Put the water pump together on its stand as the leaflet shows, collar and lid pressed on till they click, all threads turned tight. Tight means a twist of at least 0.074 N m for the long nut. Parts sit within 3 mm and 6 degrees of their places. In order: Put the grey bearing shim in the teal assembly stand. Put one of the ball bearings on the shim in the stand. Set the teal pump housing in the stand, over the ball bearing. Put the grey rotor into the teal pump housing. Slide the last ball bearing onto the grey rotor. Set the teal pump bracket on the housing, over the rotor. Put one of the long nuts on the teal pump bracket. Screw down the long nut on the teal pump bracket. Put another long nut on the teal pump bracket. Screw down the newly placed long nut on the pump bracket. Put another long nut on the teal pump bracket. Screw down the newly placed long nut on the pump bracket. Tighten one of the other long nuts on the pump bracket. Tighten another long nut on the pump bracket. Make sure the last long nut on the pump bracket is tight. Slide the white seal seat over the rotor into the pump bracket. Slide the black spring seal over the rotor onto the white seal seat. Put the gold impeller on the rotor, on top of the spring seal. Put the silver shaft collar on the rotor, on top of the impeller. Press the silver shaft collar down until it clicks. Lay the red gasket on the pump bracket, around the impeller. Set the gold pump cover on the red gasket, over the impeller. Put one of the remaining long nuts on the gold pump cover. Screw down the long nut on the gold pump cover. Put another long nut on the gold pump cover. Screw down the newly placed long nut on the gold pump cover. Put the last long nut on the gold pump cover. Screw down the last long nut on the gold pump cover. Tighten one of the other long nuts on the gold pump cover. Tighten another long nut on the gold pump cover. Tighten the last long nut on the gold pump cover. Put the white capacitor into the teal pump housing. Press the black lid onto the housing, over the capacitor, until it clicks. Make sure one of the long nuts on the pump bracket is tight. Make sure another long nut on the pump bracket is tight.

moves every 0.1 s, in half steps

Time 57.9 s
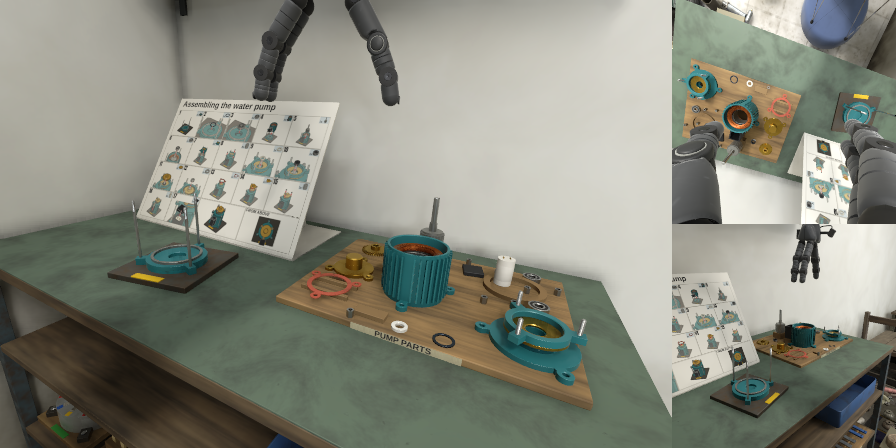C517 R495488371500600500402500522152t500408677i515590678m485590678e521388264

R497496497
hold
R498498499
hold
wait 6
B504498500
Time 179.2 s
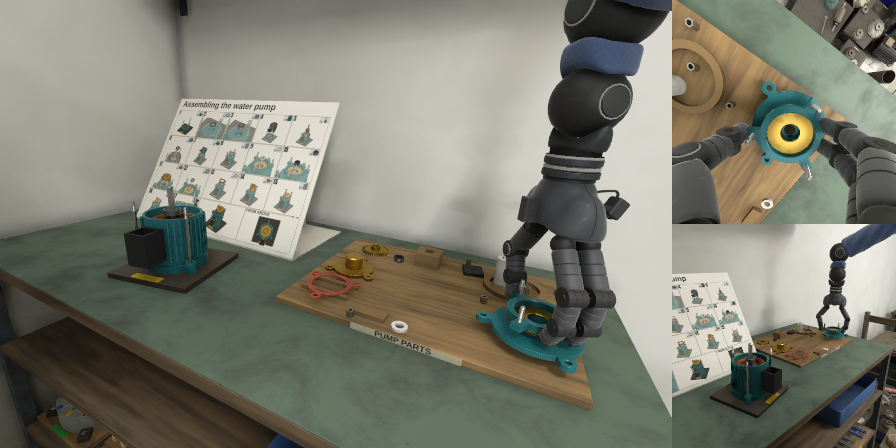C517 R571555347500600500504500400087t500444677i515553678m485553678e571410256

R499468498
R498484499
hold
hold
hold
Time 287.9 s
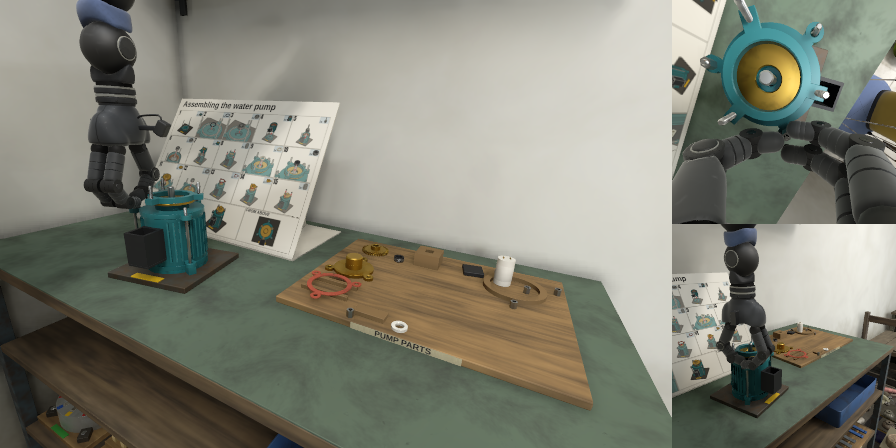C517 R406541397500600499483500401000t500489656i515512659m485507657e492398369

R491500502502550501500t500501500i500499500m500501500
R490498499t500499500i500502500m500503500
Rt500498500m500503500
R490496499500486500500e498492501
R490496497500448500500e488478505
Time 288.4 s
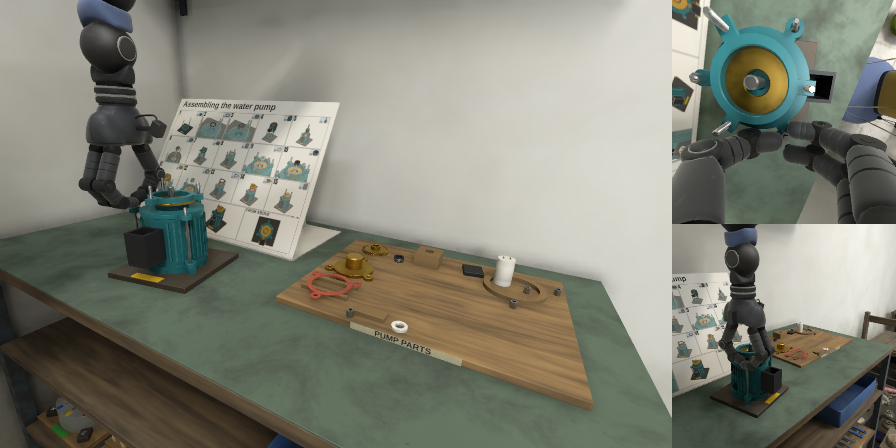C517 R406541397500600500479500402003t500486656i515513658m485510657e493400368

R492496493500414500500i500501500e481470507
R494496492500402500500i500501500e486468504
R496496493500404500500t500502502i500502501m500500503e489470503
R502498494500438500500t500503502m500499503
R501500496500478500500t500503502m500498502
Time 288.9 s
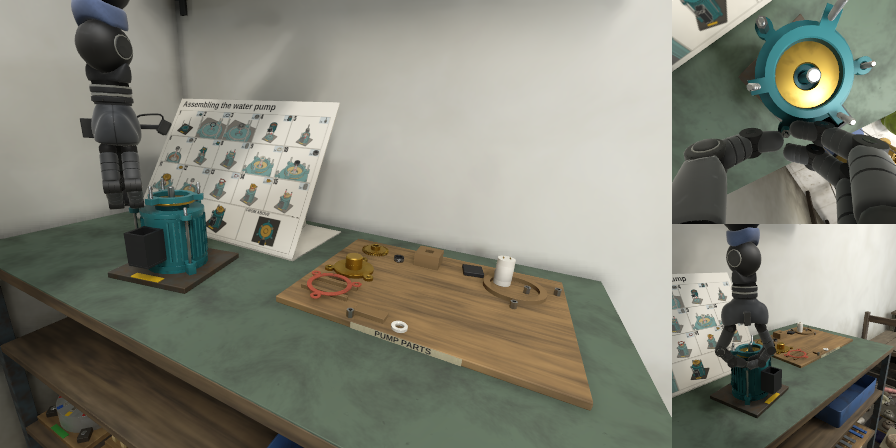C517 R405541395500600500549500413002t500488658i515516660m485510660e489392370

R499502498t500499500m500499500
R498500499500508500500t500502498i500498499m500499499
R498498501500540500500t500505496i500496498m500497497
R497498503500578500500t500508495i500494497m500495497e514528496
R497498503500596500500t500507496
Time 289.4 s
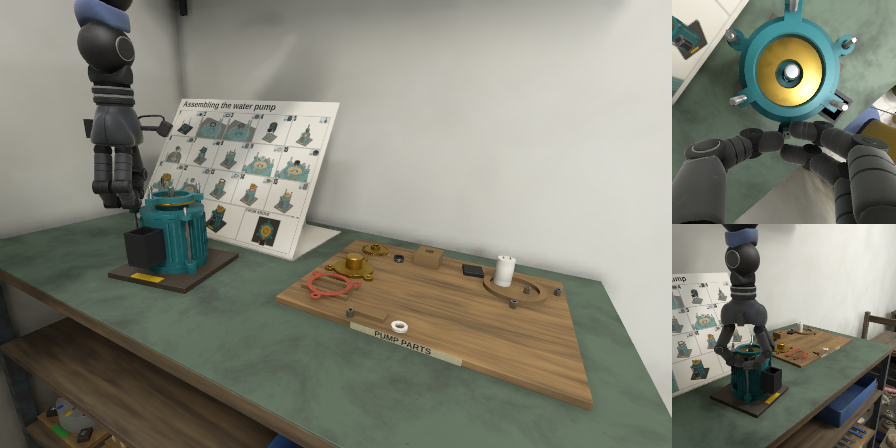C517 R405541396500600500512500401000t500489658i515515659m485506657e491395369

R497498503500600500500t500507496i500494498
R496498501500576500500t500503498i500497499m500501500
R494498498500536500500t500499500i500499500
Rt500498500i500502500m500503501
R494496498501500498500t500497500i500503500m500504501
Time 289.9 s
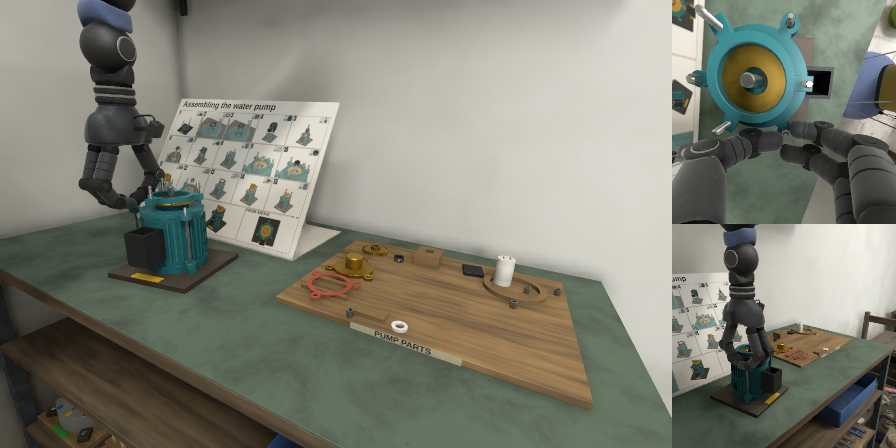C517 R405541397500600500469500405001t500487658i515516659m485507657e494401368

R497496497501476498500e495486503
R499496496500436500500i500501500m500502500
R498496493500408500500t500498500i500498500m500505501
R499498489500398500500i500497500e486466504
R498498491500412500500t500505501i500496501m500497502e482468505
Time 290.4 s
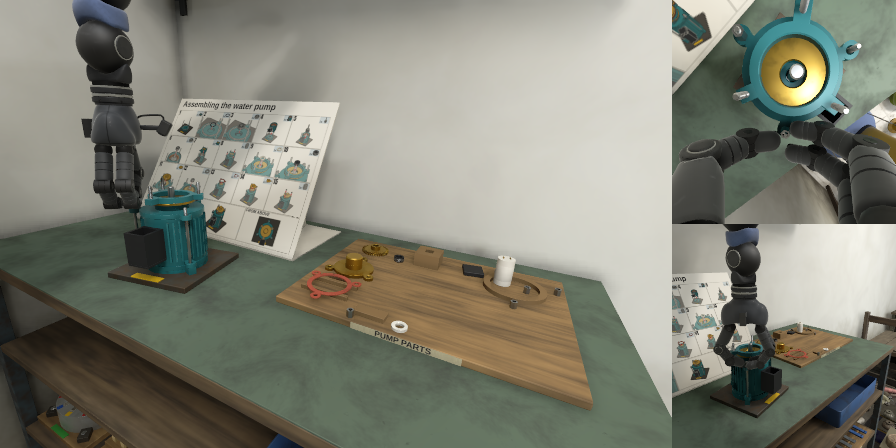C517 R406541395500600500537500407007t500484658i515515659m485512659e490394369

R499498496500452500500t500505501i500496501m500497502
R499500498i500495501m500496501
Rt500501499i500499499m500500499
R498500499500514500500t500504497i500496497m500498498
R498500501500552500500t500507495i500494496m500496497
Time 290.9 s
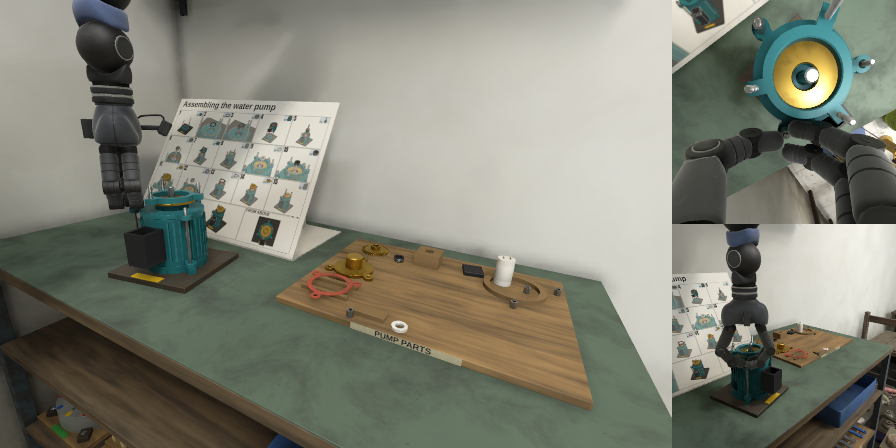C517 R405541396500600500541500409000t500488658i515514660m485508659e489392370

R497500503500584500500t500505497i500495497m500497498
R496500505500598500500e521536494
R498498506500598500500
R498498501501566498500t500502499i500497499
R496498499t500499500i500499500m500501500
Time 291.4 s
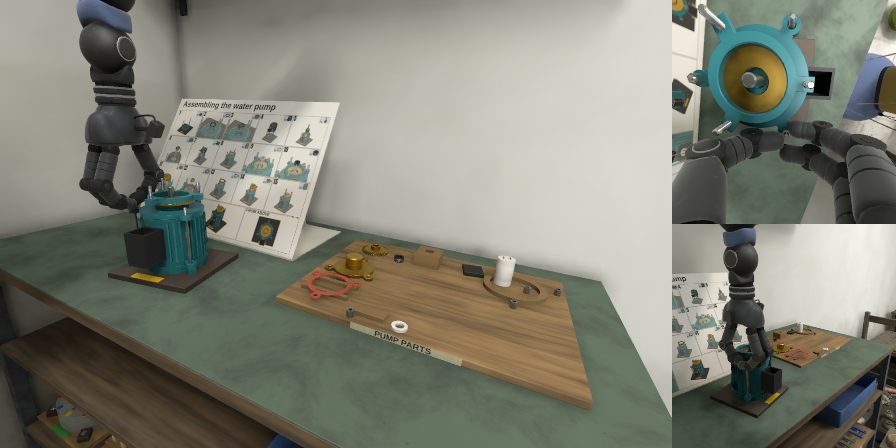C517 R405541397500600500469500405000t500488658i515514660m485506657e493400368

R496498499500502500500t500498500i500502500m500502500
R496496499t500496500i500503500m500504501
R499494498500498500500t500497500
Rm500504501
Rt500499500i500498500m500505501
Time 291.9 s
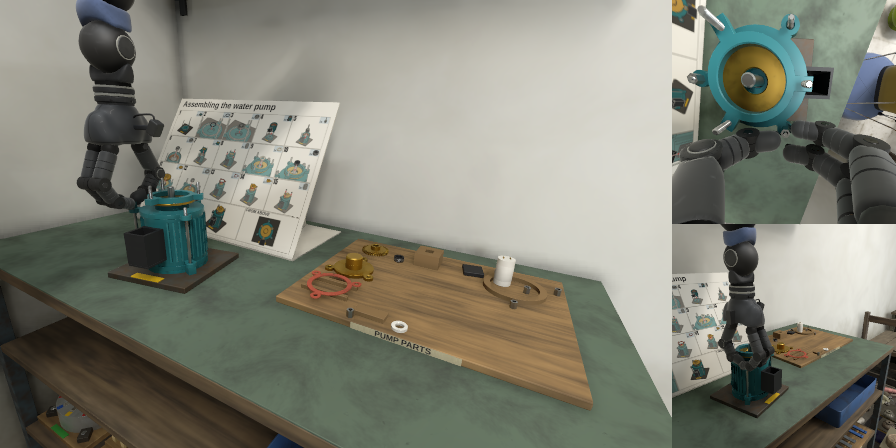C517 R405540397500600500470500405006t500485658i515517660m485511658e493400368

hold
R496498499500496500500m500503501
R497498497500466500500m500502501
R496498493500428500500e488472505
R497498491500406500500
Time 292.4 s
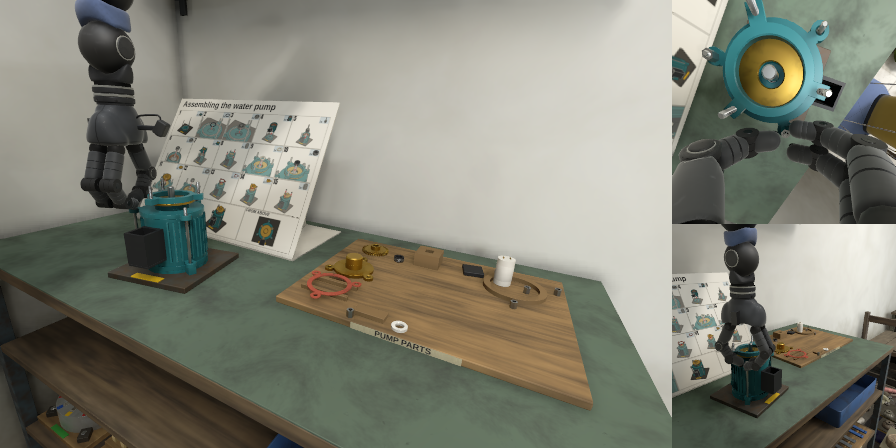C517 R405541396500600499506499400008t500484658i515515660m485515660e492397369

R498498491500400500500
R498498491500420500500t500505501i500494500m500495501
R499498496502462501500i500499500
R499502498i500500499m500495500
R498500499500502500500t500500499i500497499m500499499
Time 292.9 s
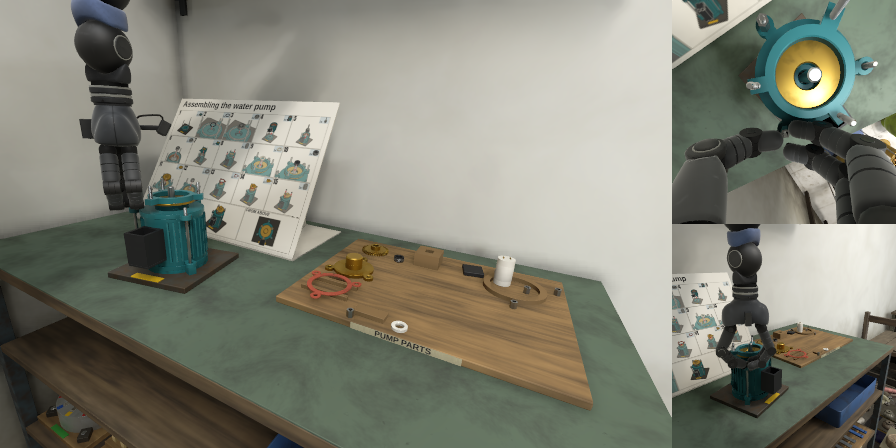C517 R405541395500600500549500413002t500488659i515514660m485510660e489392370

R498500499500522500500t500503497i500494498m500498498e500506500
R498500501500560500500t500506496i500492497m500496497
R496498505500588500500
R496498505500598500500t500507496
R497498503500592500500t500505497i500494497e516534494
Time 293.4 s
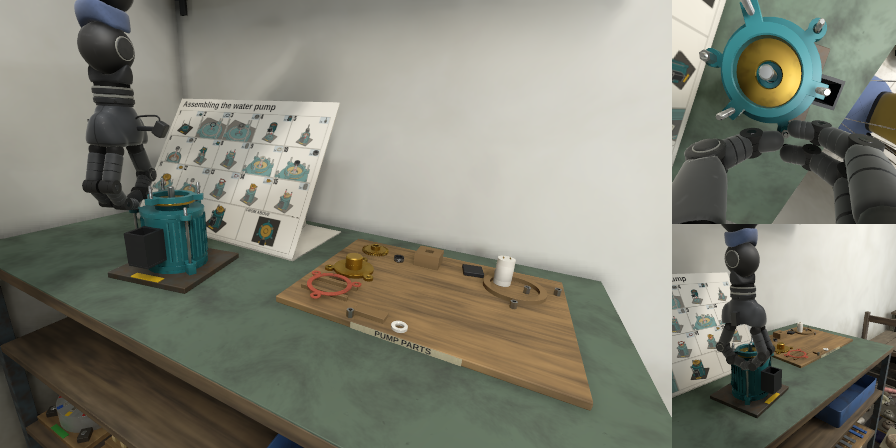C517 R405541396500600500485500401000t500488658i515513661m485506658e493398369

R498498501500556500500t500501499i500498499m500501500
Rt500499500i500501500m500502501
Rt500497500i500502500m500504501
R497496497500490500500t500496500i500503500m500504501
R497494495500456500500m500503500
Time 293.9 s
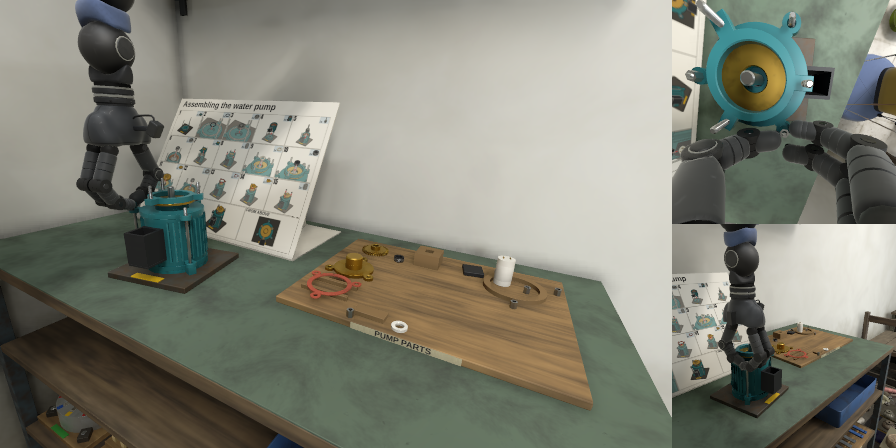C517 R405541396500600500476500403005t500485658i515516661m485510659e493400368

R498496493500420500500i500501500m500504500e484470506
R498496493500402500500i500499499m500504501
R498496491500400500500t500502500i500497499m500500502
R500498494501430498500t500505500i500494499m500497501
R499502498500472500500m500496501
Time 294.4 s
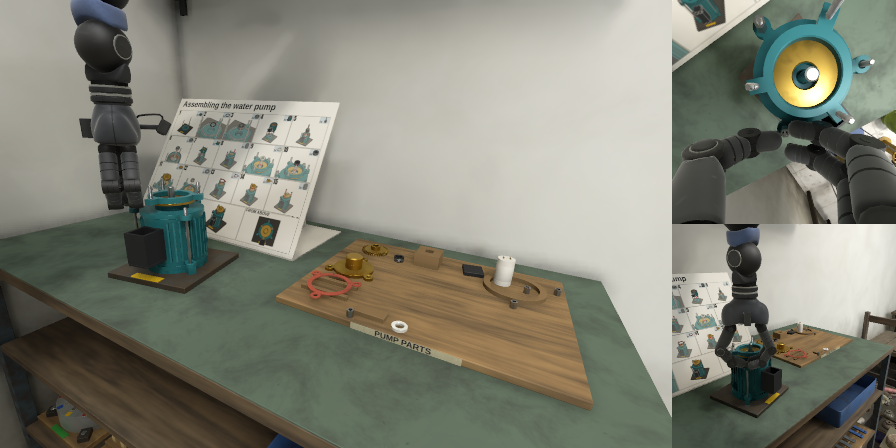C517 R405541395500600500548500413003t500487658i515513660m485511660e489392370

Rt500504500i500500499m500495500
R498500499500504500500t500501499i500498498m500499499
R498500499500532500500t500503497i500495497m500498498
R498498501500570500500t500505496i500492497m500497497e514524496
R496498505501592498500t500505497i500494497m500498498
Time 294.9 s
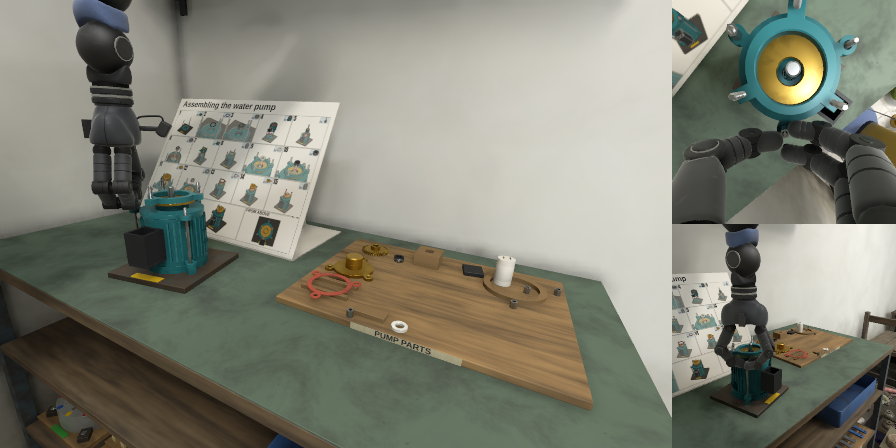C517 R405541396500600500516500401000t500487658i515513660m485507658e491395369

R498498506501600498500i500494497m500498499
R499498504500584500500t500503498i500496498
R499498502500544500500t500500499i500499500m500501501
Rt500498500i500501500m500502501
R499496498t500497500i500503500m500504501
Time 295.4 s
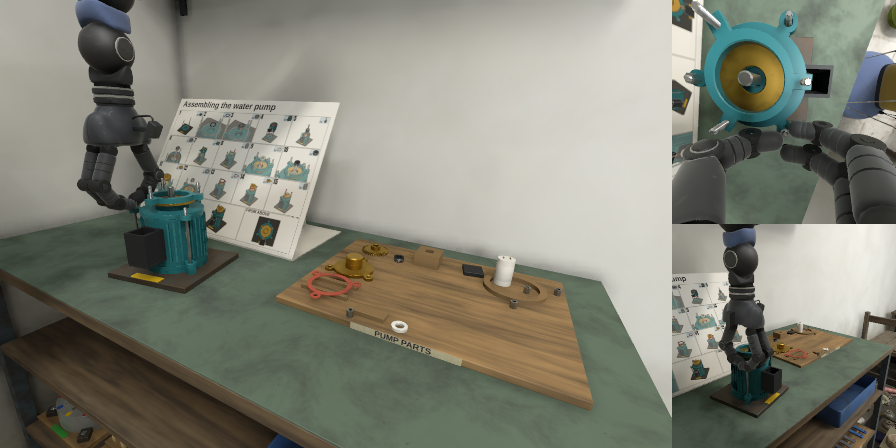C517 R405541397500600500469500405002t500486658i515515660m485507658e493401368

R499494498500480500500t500497500m500504500e500488500
R497494495500442500500
R498496493500412500500t500499500i500499500m500504501e484466506
R498498491500400500500m500504502
R498498491500406500500t500504501i500496500m500498502
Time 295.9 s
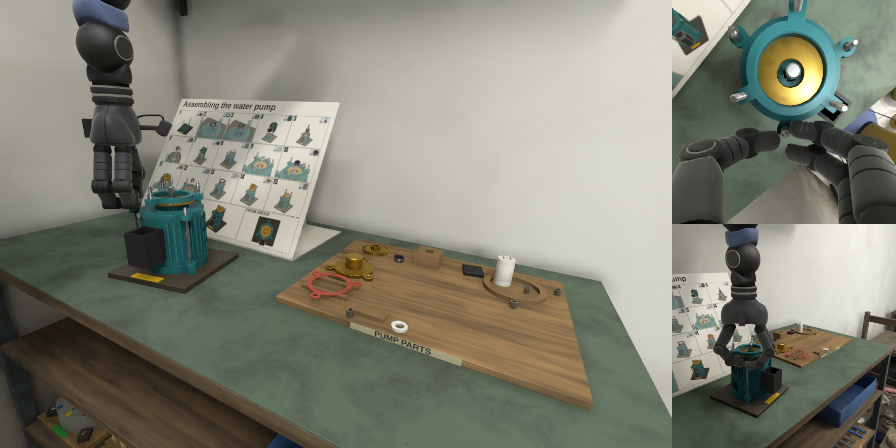C517 R405541395500600500534500406007t500484658i515515660m485513659e490394369

R500498494500442500500t500505501i500495500
R499500498t500505500i500495500m500495500
R498500499500500500500t500500499i500499499m500500499
R498500499500508500500t500502498i500497498m500499499
R496500499500526500500t500505496i500494496m500497497
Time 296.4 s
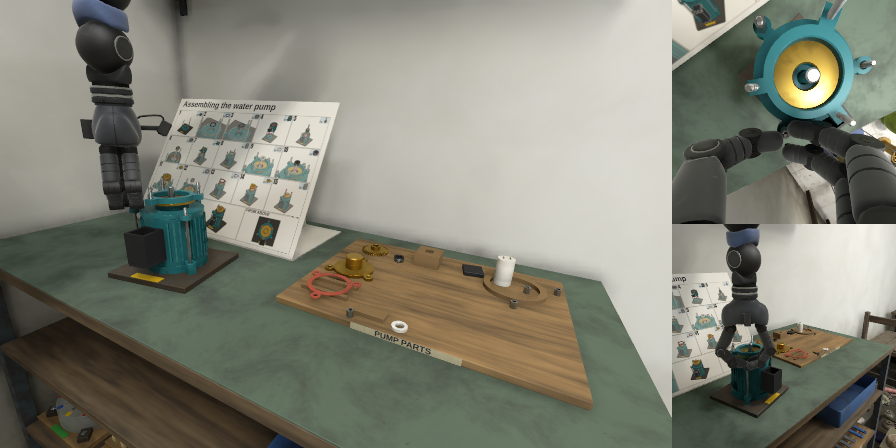C517 R405541395500600500545500411001t500488658i515513660m485509659e489393370

R496500501500546500500t500505497i500495497m500497498e511518497
R496498501500556500500
R498498501500554500500t500504498i500496498
R498498501500534500500t500501499i500498499
Rt500499500i500501500m500502501
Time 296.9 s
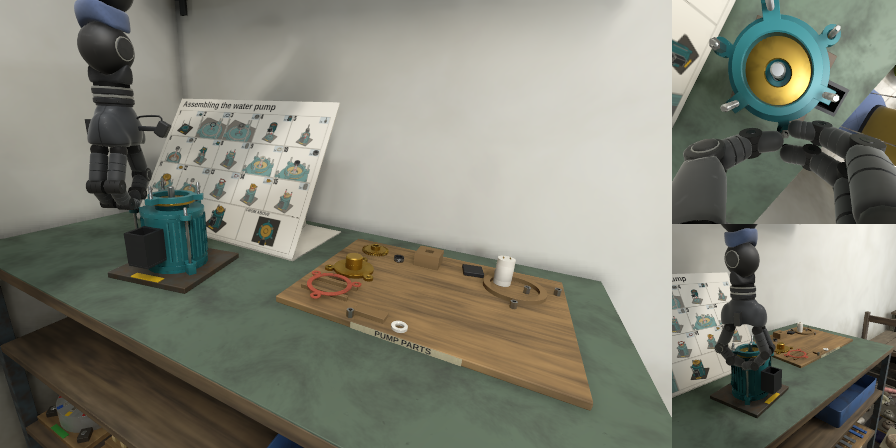C517 R405541396500600499507499400000t500488658i515514660m485506657e492397369

R497496497501500498500t500498500i500502500m500503501
R497494497501496498500t500497500i500503500m500504500
Ri500502500m500503500
Ri500499500m500504501
Ri500499500m500504502
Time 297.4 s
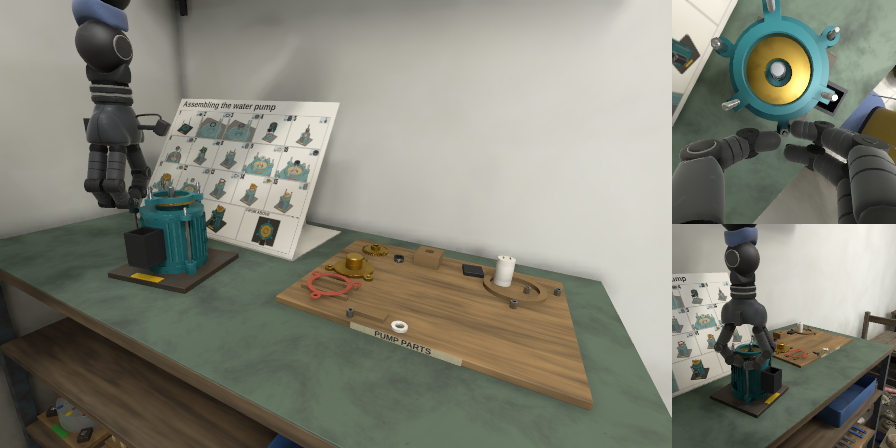C517 R405541396500600500508500400006t500485658i515516660m485511658e491397369

Rt500499501m500504502
R498498499500496500500
R499498498500476500500
R497498495500454500500e493482502
R498496493500444500500
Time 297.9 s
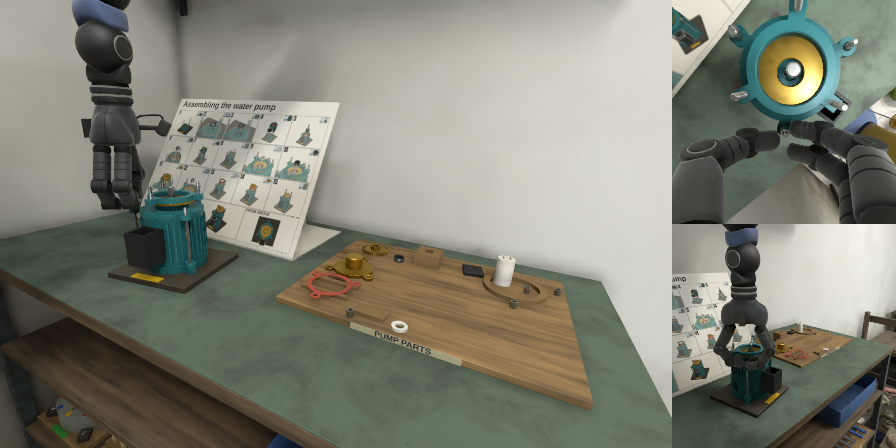C517 R405541395500600500531500405008t500484659i515515660m485514660e490395369

R500496494500446500500t500505500i500496500m500496500
R499500496500468500500i500495500m500495500
Rt500505500i500495500m500495500
R498500499500502500500t500499500i500500499m500495500
R498500499500510500500t500502498i500497498m500499499
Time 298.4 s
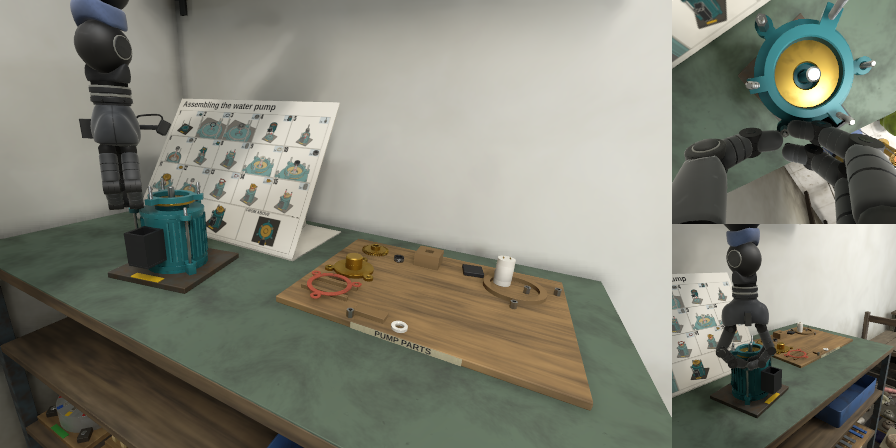C517 R405541395500600500548500412001t500487659i515514661m485508660e489392370

R498500501500544500500t500505496i500494497m500498498
R497500503500580500500t500508495i500492496m500496497e514530496
R496500505500596500500
R498498506500598500500
R499498502500572500500t500503498i500496498m500501500
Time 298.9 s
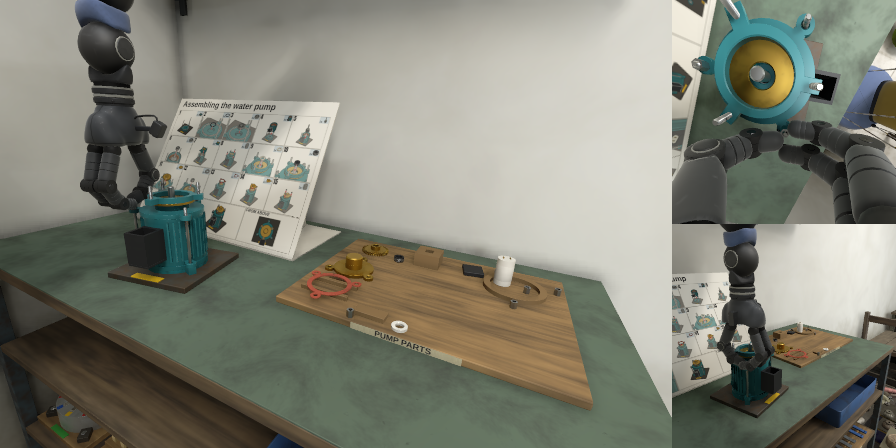C517 R405541397500600499476499403000t500488658i515513660m485505657e493400368

R498498499501532498500t500499500i500499500m500502501
Rt500498500i500501500m500504501
R497496497500498500500t500497500i500503500m500505501
R497494497500472500500t500497500e498484501
R500496494500432500500
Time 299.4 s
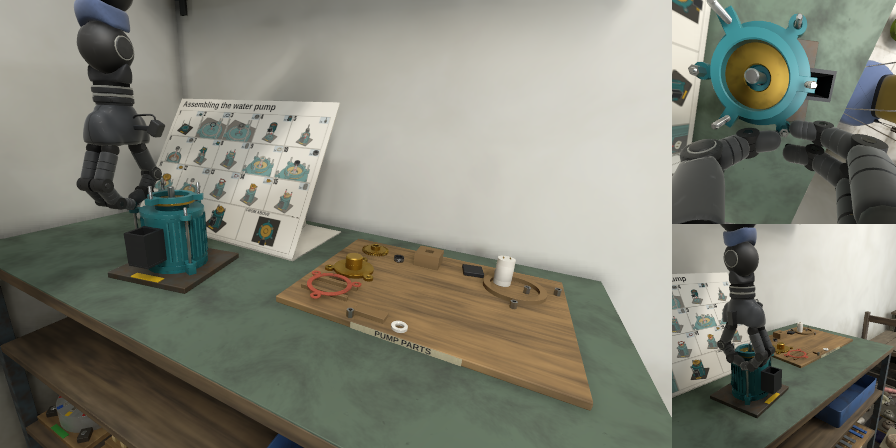C517 R405540396500600499484500401006t500484658i515516661m485510658e493400369

R498496493500406500500i500500499m500504501
R498498491500400500500i500499500m500504501e486466504
R498498493500416500500t500505501i500495500m500497502e489468503
R499500496500454500500m500496501
R499500498500488500500t500505500i500498500m500495500
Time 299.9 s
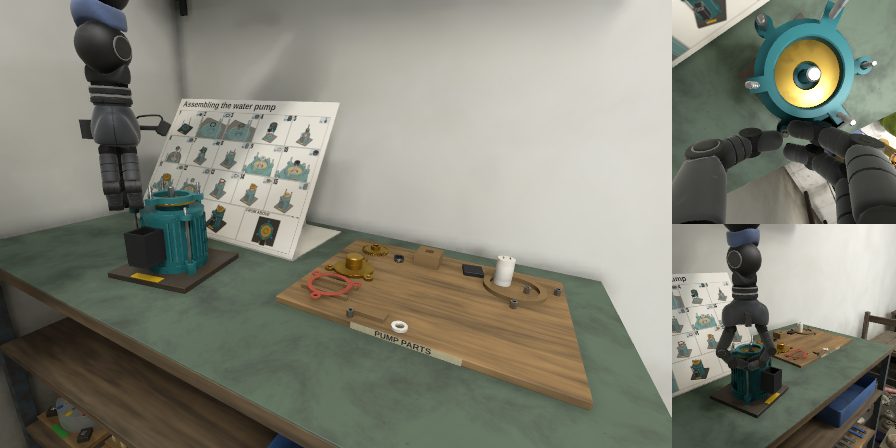C517 R405541395500600500549500413002t500487659i515513661m485509660e489392370

Rt500501499i500499499m500500499
R498500499500518500500t500503496i500496497m500498498
R498500501500556500500t500506495i500493496m500496497
R496498505500586500500t500508495i500492496m500495497e518532495
R498498506500598500500i500493497
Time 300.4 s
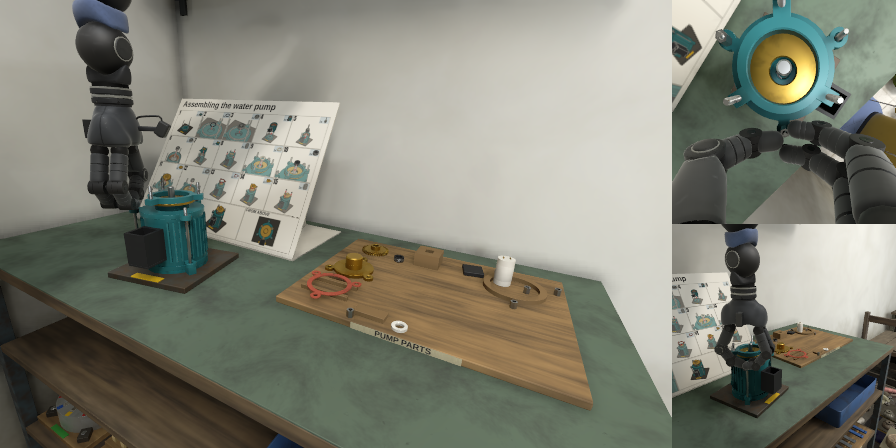C517 R405541396500600499506500400000t500488658i515513660m485505657e491396369

R501498504501596498500t500506496i500494497m500499499
R499498502501562498500t500502499i500497499m500501501
Rt500499500i500501500m500502501
R501496496t500497500i500502500m500504501
R501494496500498500500t500496500i500503500m500505501
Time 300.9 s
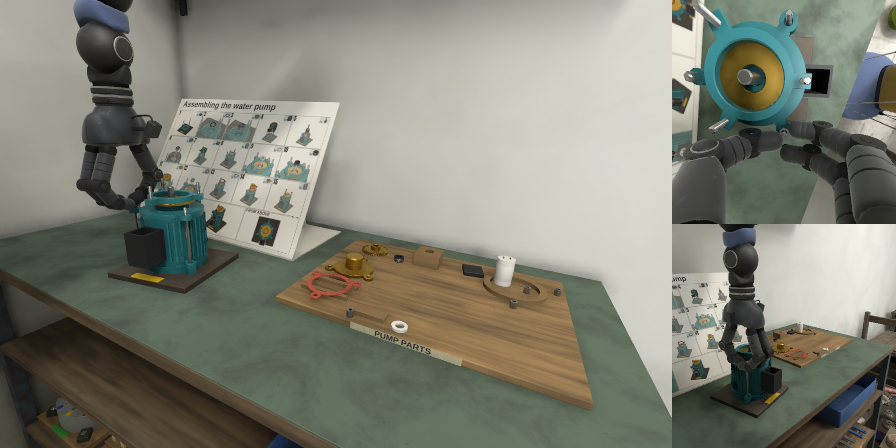C517 R405541396500600500470500405002t500486659i515514660m485507658e493401368

R501494498t500497500
Rt500498500i500500499m500502500
Rt500499500i500499500m500504501
Rm500504501
Rm500504501
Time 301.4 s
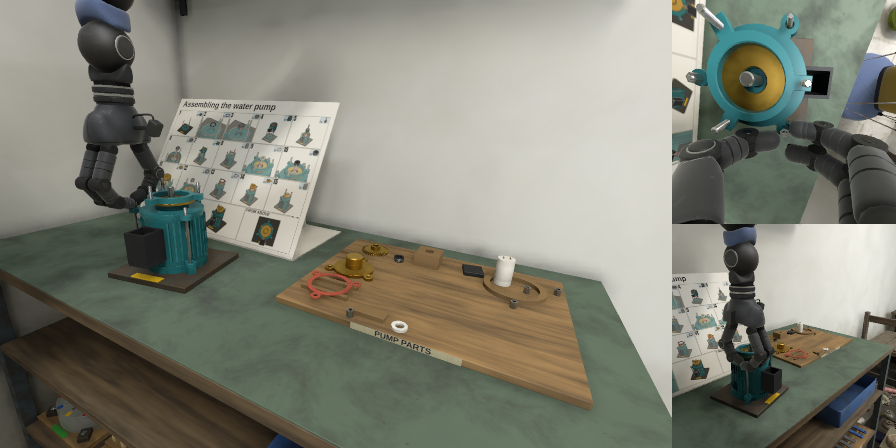C517 R405541397500600500470500405007t500484658i515515660m485513659e494401368

Rm500503501
R499498498500482500500e493490502
R497498495500442500500m500501501
R496496493500412500500
R498496491500402500500e486468504
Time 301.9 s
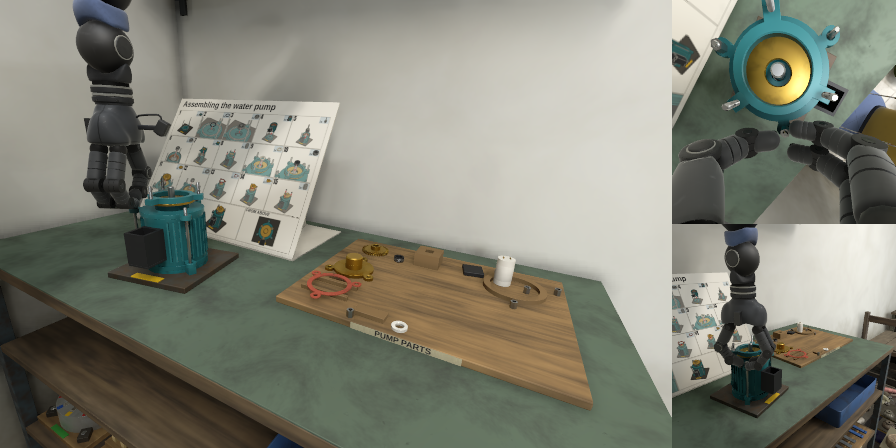C517 R405541396500600500517500401009t500484658i515515660m485515660e491397369

R500498492500408500500t500504500m500496500e486470504
R499498496500444500500t500505500m500495500e493482502
R499502498t500505500m500495500
R499502498t500504500m500495500
R499498498500510500500t500500499i500499500m500500499
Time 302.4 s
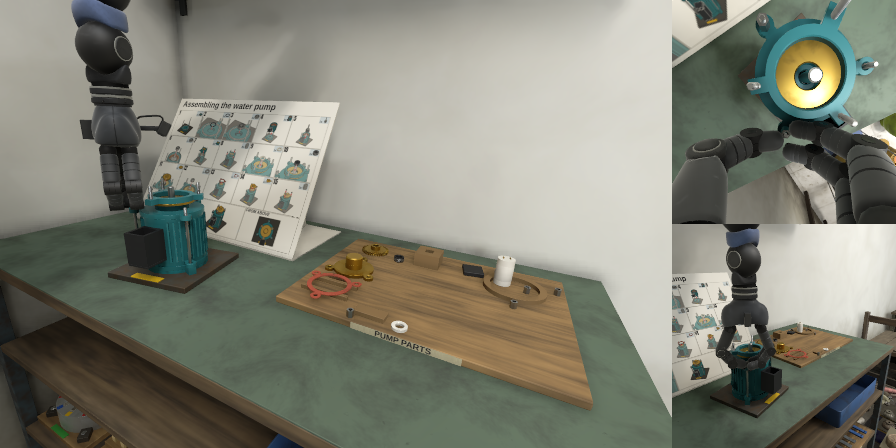C517 R405541395500600500548500412001t500488659i515515660m485509660e489392370

R498498499500544500500t500502497i500496498m500499498
R497498503500580500500t500505496i500494497m500497497
R496498505500596500500t500507496i500494497m500495498e516538494
R499498504501598498500
R499498502501572498500t500503498i500497499m500501500
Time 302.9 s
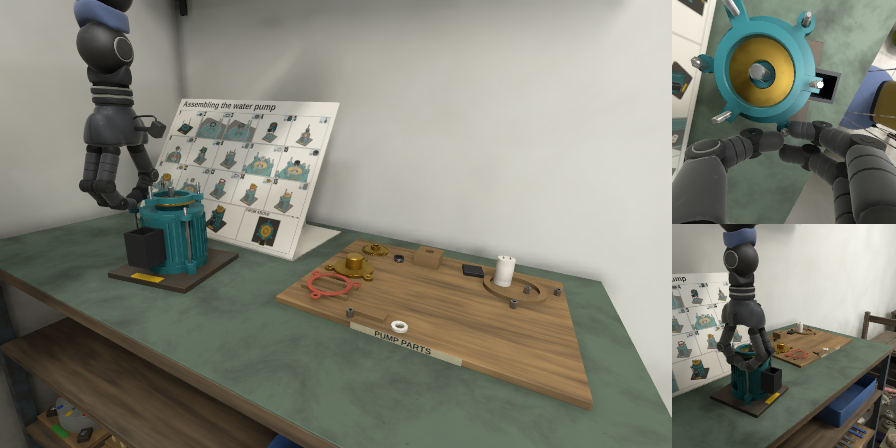C517 R405541396500600500483500401000t500488658i515514660m485505657e493400369

R500498500500532500500t500499500i500501500m500503501
R501496498t500497500i500502500m500505501
R501494496t500496500i500503500m500505501
R501494496500472500500e493484502
R498496493500430500500i500499500
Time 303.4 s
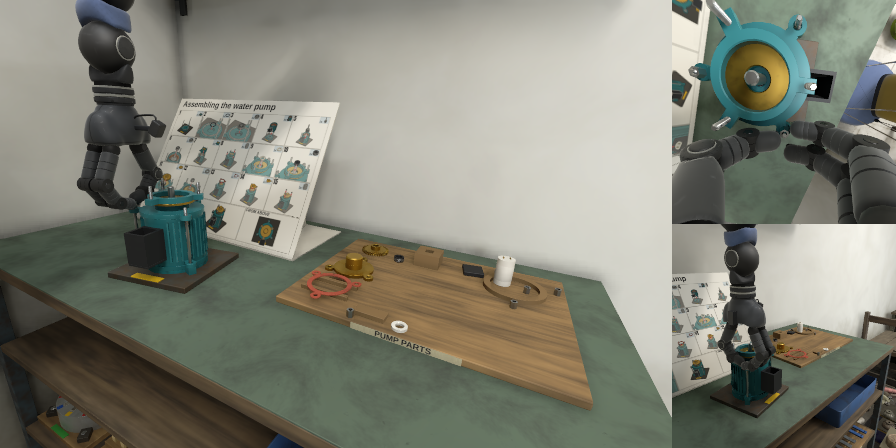C517 R405541396500600499484499401006t500485658i515516660m485511658e493400368

R496496493500406500500
R498498491500400500500m500502500e486468504
R498498493500414500500t500505501i500496501m500497502e486470504
R499500496500454500500i500496501
R499502498500490500500i500499500m500496501
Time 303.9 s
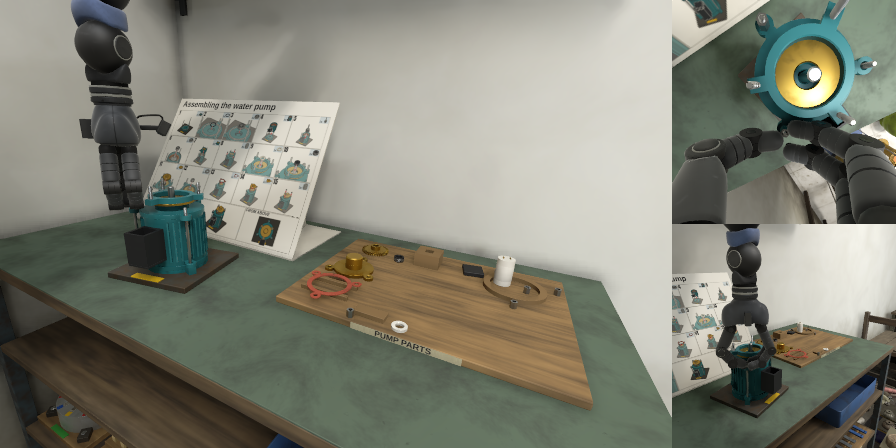C517 R405541395500600499549500413001t500488659i515513661m485509660e489392370

Rt500500499i500498499m500500499
R498500499500518500500t500503497i500496497m500499498
R498498501500556500500t500506495i500493496m500496497
R497498503500586500500t500508495i500493496m500495497e516534494
R496498505501598498500i500492496
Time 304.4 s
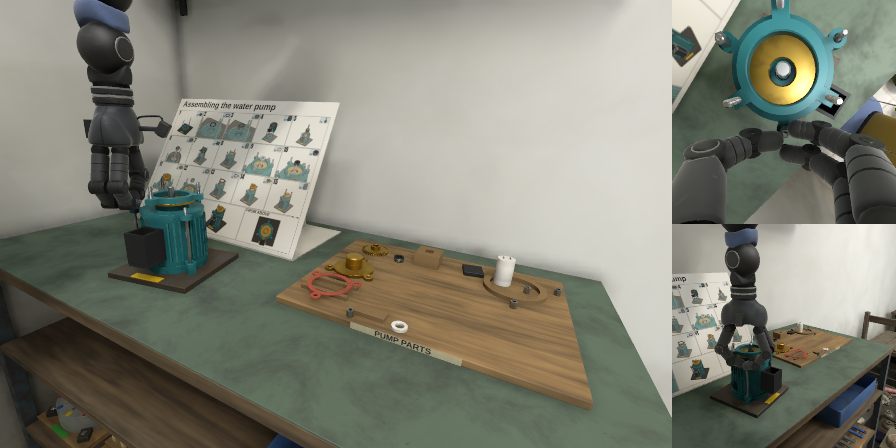C517 R405541396500600499505499400000t500488658i515513660m485505657e491396369

R498498506501594498500t500507496i500493497m500498499
R498498501502560501500t500502499i500497499m500501501
Rt500499500i500501500m500503501
R497496497500502500500t500497500i500502500m500504501
R497494497500494500500t500496500i500504500m500505501
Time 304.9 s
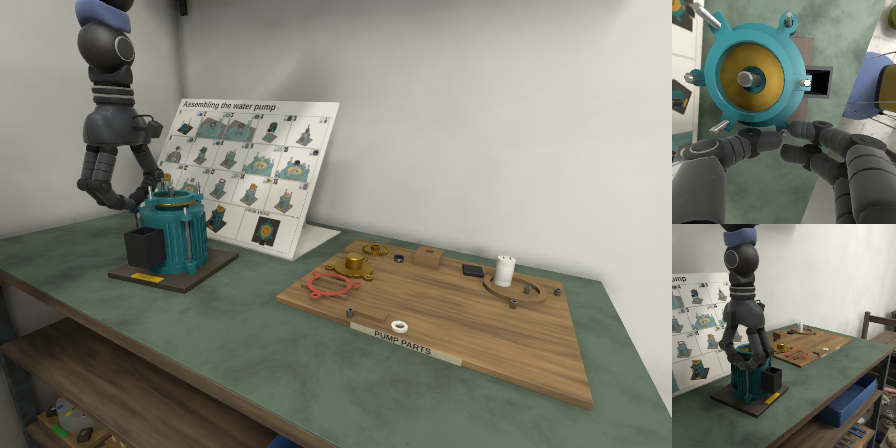C517 R405541396500600500470500405003t500486659i515515660m485507658e494401368

R497496497500460500500i500502500e491484503
R498498493500422500500i500500499m500505501
R498496493500402500500i500499500m500504501e484466506
R500496492500398500500t500502500i500499500m500501502
R500498494500426500500t500506500i500495500m500497501
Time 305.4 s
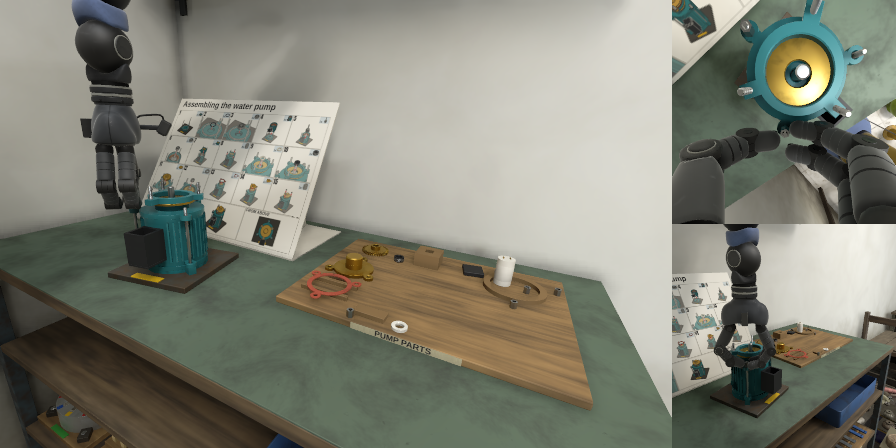C517 R405541395500600500543500410006t500485659i515515660m485512660e490394369

R499500496500468500500i500495500m500496501
Rt500501500i500495500m500495500
R499500498500504500500t500501498i500498498m500499499
R498500499500530500500t500504497i500496497m500498498e507512498
R495500503500566500500t500508495i500494496m500497497
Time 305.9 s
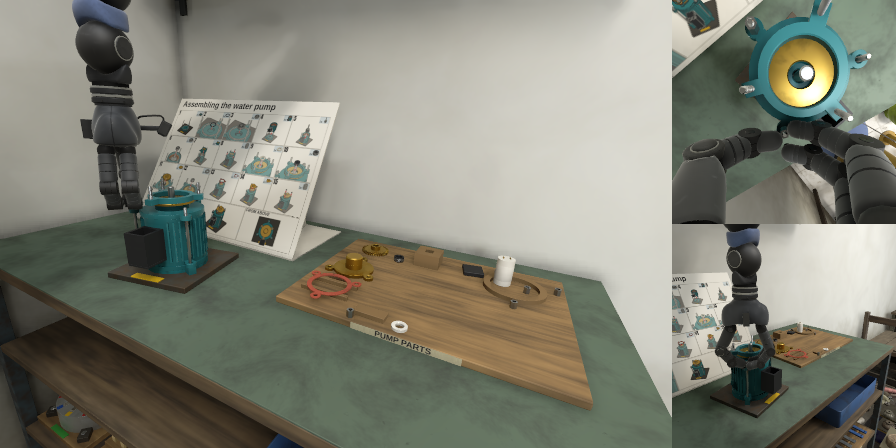C517 R405541395500600500535500406001t500487658i515513660m485508659e490394369

R494498505500590500500
R496498505500598500500t500508496i500493497m500497499e516536494
R497498503501588498500t500505498i500495498m500499500
R498498499501550498500t500501499i500498499m500501500
R499498498500514500500t500498500i500501500m500503501
